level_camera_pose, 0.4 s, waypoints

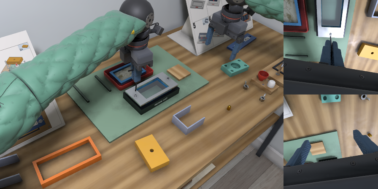R 313 530 786, 0 100 0, 64 0 -77, 100. L 14 532 614, 4 100 2, 48 0 -88, 4. Base. Camera 667, 4 70 71, 100 -6 0
R578632446500600500564500423100 L504633404504600502548500412004 B500500500

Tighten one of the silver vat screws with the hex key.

L504637403504600503547500412000
